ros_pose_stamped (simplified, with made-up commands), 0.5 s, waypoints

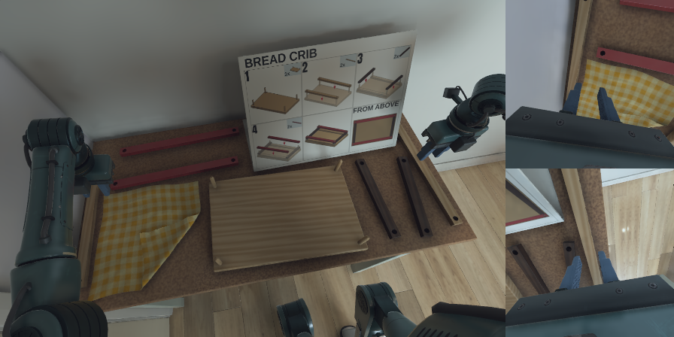R 471 -261 58, 0 0 -100, 2 -100 0, 32. L 519 573 100, 1 23 -97, -2 -97 -23, 31. Base. Camera 208 243 639, 48 -7 -88, -19 -98 -3
right_pose: {position: {x: 0.4713, y: -0.2608, z: 0.0577}, orientation: {x: 1.000, y: 0.010, z: 0.001, w: 0.001}}
right_gripper: {position: 0.0320}
left_pose: {position: {x: 0.5192, y: 0.5725, z: 0.1004}, orientation: {x: -0.993, y: 0.009, z: -0.004, w: 0.116}}
left_gripper: {position: 0.0308}
base: {forward: 0.0000, left: 0.0000, turn_left: 0.000}

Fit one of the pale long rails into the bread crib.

right_pose: {position: {x: 0.4717, y: -0.2608, z: 0.0435}, orientation: {x: 1.000, y: 0.008, z: 0.002, w: 0.001}}
left_pose: {position: {x: 0.5185, y: 0.5761, z: 0.1015}, orientation: {x: -0.993, y: 0.009, z: -0.004, w: 0.116}}
base: {forward: -0.0003, left: 0.0001, turn_left: 0.000}
